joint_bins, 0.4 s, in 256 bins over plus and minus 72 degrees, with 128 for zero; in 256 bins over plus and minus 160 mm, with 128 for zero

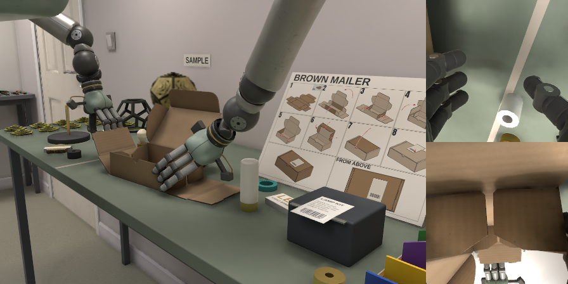R joints 60 63 -116 106 -12 13 -55, 359 -161 38, 5 73 -68, -100 7 0, 126, tips 0 -81 141, 23 76 146, 0 67 145, -23 66 146. L joints 80 51 -118 111 -44 -8 49, 411 180 64, -2 -30 -95, 7 95 -30, 56, tips 0 36 145, 23 -38 146, 0 -38 146, -23 -37 146. Torso joints 873. Base. Camera -326 -729 322, 80 56 -23, 57 -82 0

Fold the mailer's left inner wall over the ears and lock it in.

128 128 128 128 128 127 128 233 128 128 128 128 128 128 128 128 128 128 128 128 123 129 133 132 136 132 128 162 128 128 128 128 125 128 128 128 128 128 123 127 128 128 128 128
